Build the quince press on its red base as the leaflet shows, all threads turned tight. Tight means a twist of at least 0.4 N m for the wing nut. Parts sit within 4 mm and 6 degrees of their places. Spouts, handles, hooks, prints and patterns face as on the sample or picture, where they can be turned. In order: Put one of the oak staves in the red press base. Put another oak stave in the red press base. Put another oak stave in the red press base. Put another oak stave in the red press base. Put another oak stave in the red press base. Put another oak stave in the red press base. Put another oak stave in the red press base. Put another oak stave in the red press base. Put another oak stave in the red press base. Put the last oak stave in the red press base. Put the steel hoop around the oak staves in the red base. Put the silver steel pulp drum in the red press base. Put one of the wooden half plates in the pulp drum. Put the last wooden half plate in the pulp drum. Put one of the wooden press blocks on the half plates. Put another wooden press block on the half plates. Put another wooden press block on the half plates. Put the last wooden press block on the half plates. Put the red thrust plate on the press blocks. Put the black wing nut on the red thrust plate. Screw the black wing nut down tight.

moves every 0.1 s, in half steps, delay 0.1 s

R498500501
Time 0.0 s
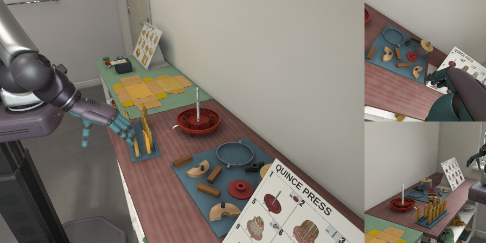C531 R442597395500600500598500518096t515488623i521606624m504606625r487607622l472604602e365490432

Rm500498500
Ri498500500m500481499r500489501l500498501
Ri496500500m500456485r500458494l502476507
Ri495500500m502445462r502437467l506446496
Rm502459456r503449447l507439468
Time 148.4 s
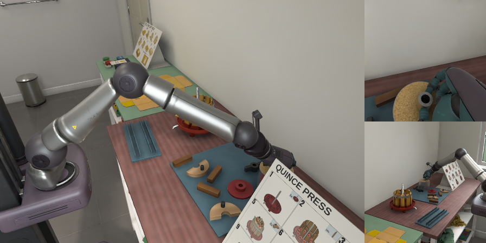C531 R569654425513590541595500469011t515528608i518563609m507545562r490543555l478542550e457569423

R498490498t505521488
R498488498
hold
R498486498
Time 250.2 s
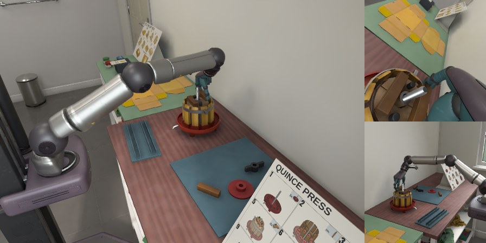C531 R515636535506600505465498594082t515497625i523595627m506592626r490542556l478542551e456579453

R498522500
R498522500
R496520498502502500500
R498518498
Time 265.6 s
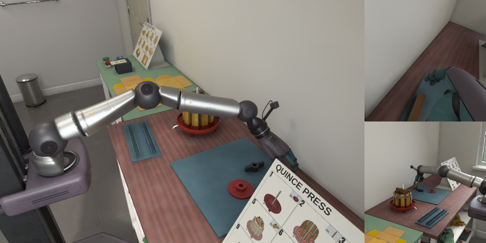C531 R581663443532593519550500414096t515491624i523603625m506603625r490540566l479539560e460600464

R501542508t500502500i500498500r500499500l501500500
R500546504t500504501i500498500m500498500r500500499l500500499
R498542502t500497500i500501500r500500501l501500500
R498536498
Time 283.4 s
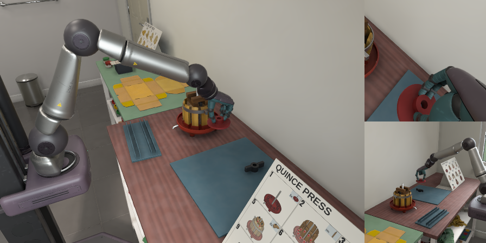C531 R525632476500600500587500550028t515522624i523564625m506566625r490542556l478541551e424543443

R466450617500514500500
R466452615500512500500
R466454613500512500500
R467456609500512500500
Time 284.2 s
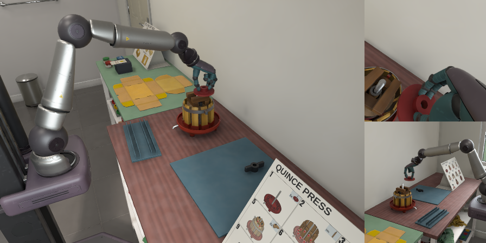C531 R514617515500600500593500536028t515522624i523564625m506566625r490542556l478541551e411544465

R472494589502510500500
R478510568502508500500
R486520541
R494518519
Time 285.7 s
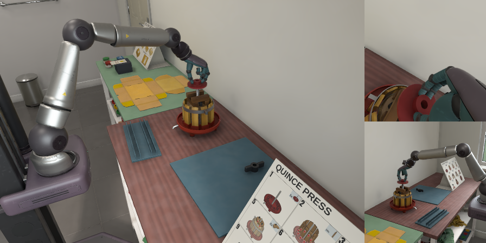C531 R508619534500600500596500529028t515522624i523564625m506566625r490542556l478541551e409549476

R500512498
R500520498t500519496i499491498r500501500
R500522498500500498500
R500524496
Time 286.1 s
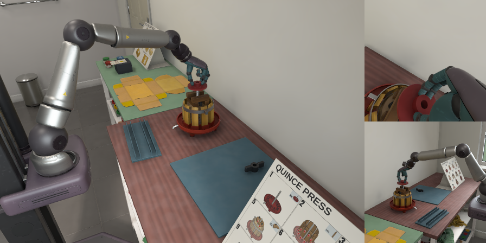C531 R509622534500600499596500529028t515522624i524564625m506566625r490543556l478541551e409550477

R500526496
R500530498
R498532498
R498528496
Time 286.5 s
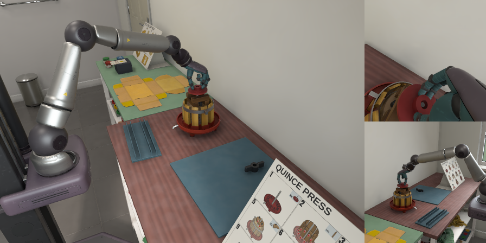C531 R509627534501600499596499529028t514522625i524564625m506566625r490543556l478541551e410551478

R498518496
R500510496
hold
hold
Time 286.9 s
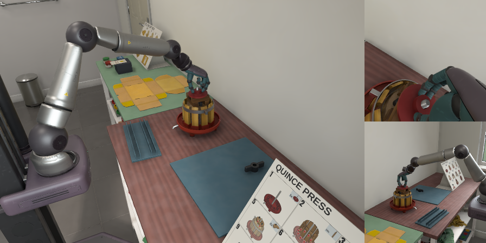C531 R509631534501600499596499529027t514522625i524564625m506566625r490543556l478541551e410552479

Rt501514497i499493498m500493498
Rt500505499i500498499m500497499
R498498498t500499500i500501500m500501500
R498496498t500497500i500503500m500503500
Rt500495500i500505500m500505500
R498492498t500492500i500513500m500510500r500498503l500499501
R498476496t500496500i500510500m500508500r500497504l501498505
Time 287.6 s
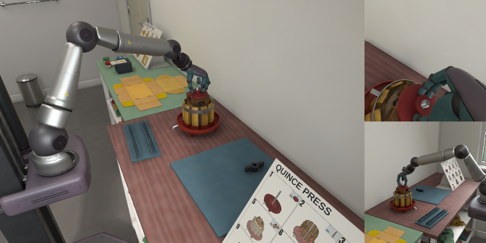C531 R509630534501600499596499529034t514519625i524567625m506569625r490543556l478541551e410552479

R501460494500502500500t501499500r500498506l500499504
R512450473500512500500t501502500r500499505l500499503
R526454450500524500500r500499503l500500502
R543478418502540500500r500500502
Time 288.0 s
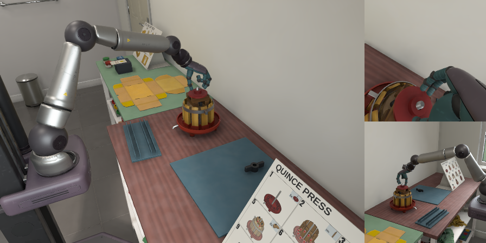C531 R509625533501600499596499528047t515515625i524577625m506577626r490540562l478540556e410551478

R555504399502550500500r500500502l501500502
R562524386500558500500
R564532382500560500500r500500502l500500502
R564536382500560500500
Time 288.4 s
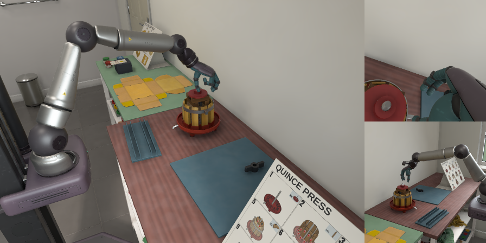C531 R518624518501600500600499501046t515516625i524577625m506577626r490540565l479539558e411552479

R564536382500558500500
R564538382500558500500
R564540382500558500500
R562542384500558500500
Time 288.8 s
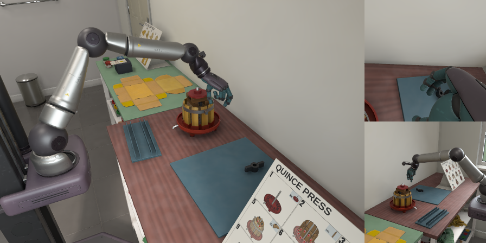C531 R529631498500600500594500466046t515516625i524577625m506577626r490540566l478540559e418559482

R562542384500558500500
R562540384500558500500
R562542386500556498500
R559544390500554498500
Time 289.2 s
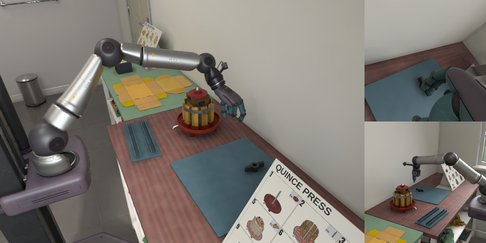C531 R540638478500600500577500436046t515516625i524577625m506577626r490540566l478540559e431569483

R555548395500552500500
R552552403500548500500
R546558412500544500500
R539566424500538500500
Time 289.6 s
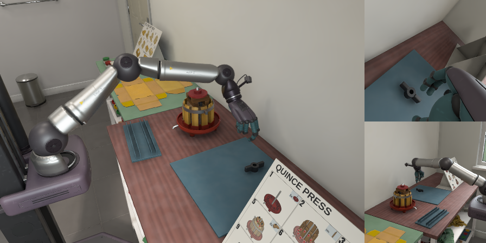C531 R551646460500600500553500415046t515516625i524577625m506577626r490540566l478540559e445582478

R531572439500530500500
R520566458500520500500
R510554475
R503532490
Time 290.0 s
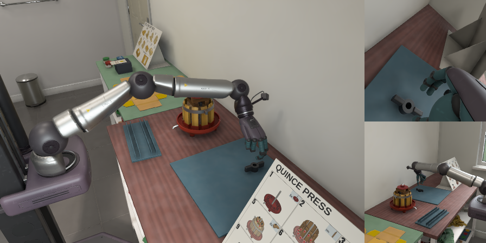C531 R557658449500600500536500407046t515516625i524577625m506577626r490540566l478540559e456595470

R500516496500502498500
hold
hold
hold
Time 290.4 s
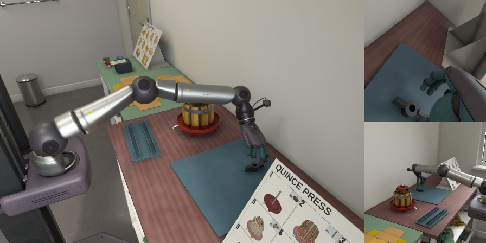C531 R557663448500600500533500406046t515516625i524577625m506577626r490540566l478540559e457598469

hold
hold
R498498500
R496498500
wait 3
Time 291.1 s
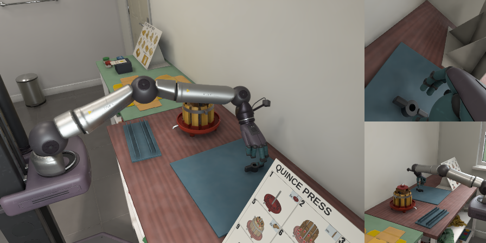C531 R557663448500600499533499406046t515516625i524577625m506577626r490540566l478540559e457598469

R500512502502498500500t500501500i499499500m501499500
R500528504502496500500t500506499i499497499m500497499r500500499l501500500
R500542504t500501500i500499500m500499500r500501500
R498548502t500506499i500497500m500497499r500500499
R498544500500498500500t500499500i500501500m500501500r500500501l500499501
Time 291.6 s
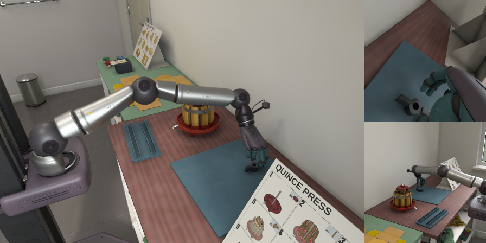C531 R558667449500600500535500406040t515520624i523575625m506575625r490540566l479540559e457599470

R498538500t500505500i500498500m500498500r500500499l500499500
R498524498t500503500i500496500m500496500r500500501
Rm500496500
Rt500503500i500496500m500496500
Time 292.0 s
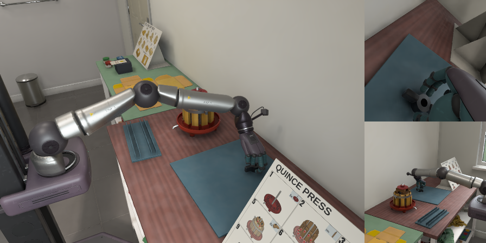C531 R557674449500600500536500407035t515523624i524573625m506573625r490540566l479539559e458603470

Ri500496500m500496500
Rt500503500i500496500m500496500
Rt500498500i500496500m500496500
Ri500495500m500501500
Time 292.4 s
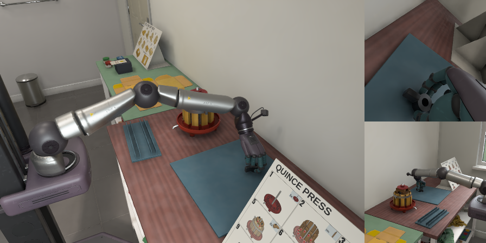C531 R558674449500600500536500407028t515525624i524568625m506568625r490540567l479539559e458603470

Rt500504500i500499500m500499500r500500499
Rt500510498i499497499m500497499r500500497l500501498
R498496500t500511498m500496499l501500497
R498482498t500507499r500500497l501501497e498500502
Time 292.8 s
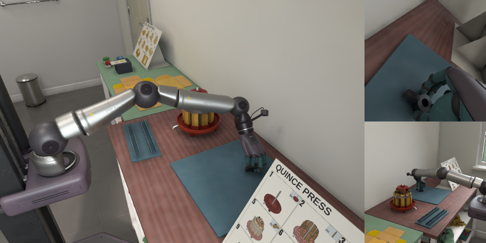C531 R558674449500600500536500407026t515526624i523566625m506567625r490540565l479539558e458603470

R496464500t501508499i500495499m500496499r500500497l501501498
R491434511500494500500t501508498r500500497l500500498
R482410526500486500500t501510497m500495498r500500497l500500498
R470398545500474500500t501512497i499494498m500494498r500500497l500500498
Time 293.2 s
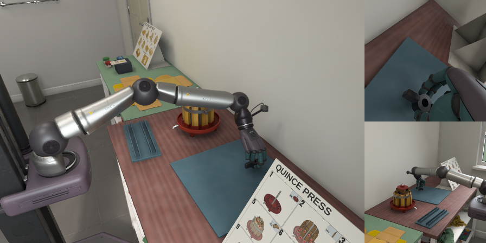C531 R557667450500600500537500407025t515526624i524566625m506567625r490540561l479540555e457600471

R461398564500466500500l500501498
R453406576500458500500t501513497i499492498m500492498r500501497l500501498
R447414585500454500500l500501498
R444422589500452500500
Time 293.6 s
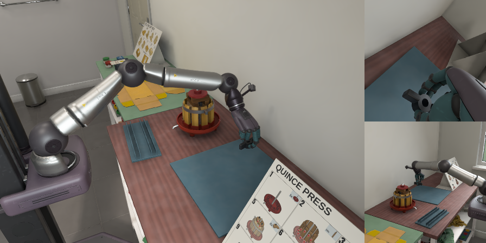C531 R551651461500600500556500417025t515526624i524565625m506567625r491540558l479541552e447585478

R444428591500450500500t501514497r499501499l500501499
R442434593500448500500
R442436595500446500500
R440440598500446500500m499493497r500502499
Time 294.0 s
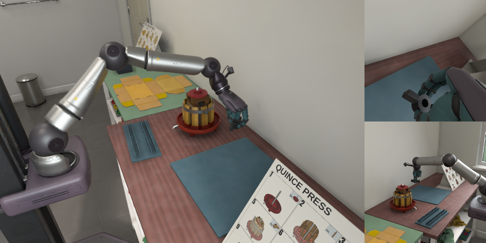C531 R541639477500600500578500437024t515526624i524565625m507566626r490541557l478542551e433570482

R440442598500446500500
R441444600500446500500
R440444598500446500500
R442448597500446500500e454460484
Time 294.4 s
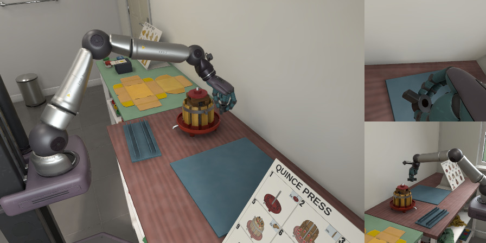C531 R531629495500600500594500466024t515526624i524565625m506566625r490543556l478542551e421559481

R442450595502448502500
R444454593502448502500
R446456589502450500500
R445462587500450500500
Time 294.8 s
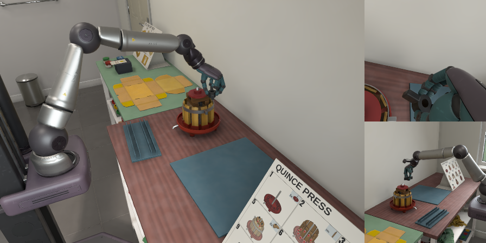C531 R521622512500600500600500496024t515526624i524565625m506566625r490543556l478542551e413553478

R445468587500452500500
R449478585500452500500
R453488576502456500500
R465506557502468500500
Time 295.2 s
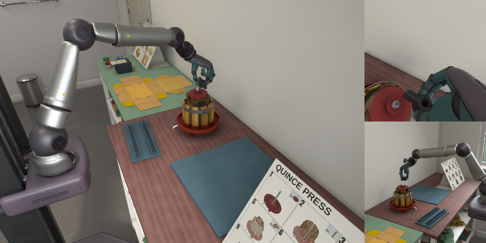C531 R512617527500600499597500525024t515526624i524565625m506566625r490543556l478542551e410549475

R477518536502480500500
R487518515
R494508505
R498500498500498500500
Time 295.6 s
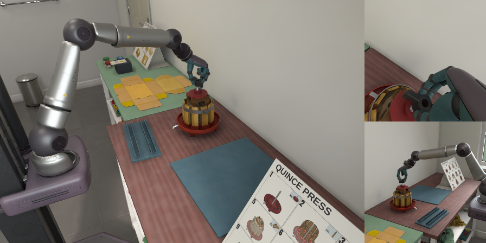C531 R509620534500600500593500537024t515526624i524565625m506566625r490543556l478542551e411549474

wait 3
R498496496
hold
R498502496
R498510496
R498516496500500498500
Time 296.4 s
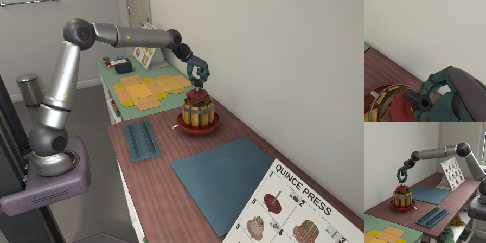C531 R509620534500600500593500537024t515526624i524565625m506566625r490543556l478542551e411549474

R498514498500502498500
R498508498500508498500
R500506496500518500500t502515496i499494498
R500504496500532500500
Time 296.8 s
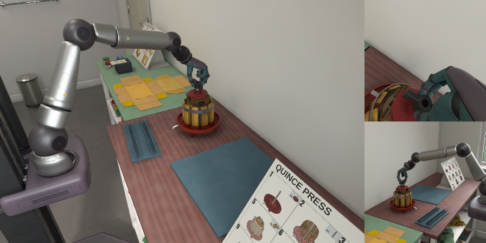C531 R508622534501600500593499536024t515526624i524565625m506566625r490543556l478542551e410549475

R500504496500546500500
R500504496500562500500
R500504496500574500500
R500504496500576500500
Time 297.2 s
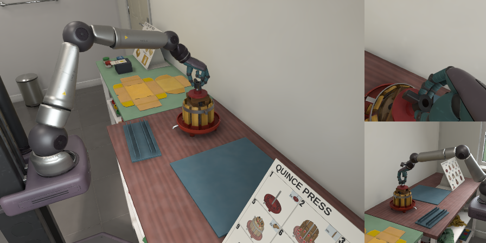C531 R508622534501600500599499513024t515526624i524565625m506566625r490543556l478542551e407553482

R500504498500572500500t502511497i499496499m500495498
R498502496500550500500t501504500i500499500m500498500
R498500496t500499500i500501500m500501500
R498500496t500497500i500503500m500503500
